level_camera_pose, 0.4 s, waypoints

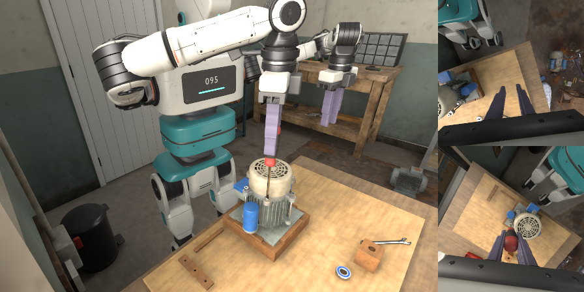R 111 266 474, 0 100 0, 34 0 94, 29. L 352 327 739, 0 100 0, 83 0 56, 30. Base. Camera 597, -1 49 87, 100 2 0
R528567369500600500534500594029 L588582435500600500583500556030 B500500500

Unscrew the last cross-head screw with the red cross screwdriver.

R528565369500600500552500585000
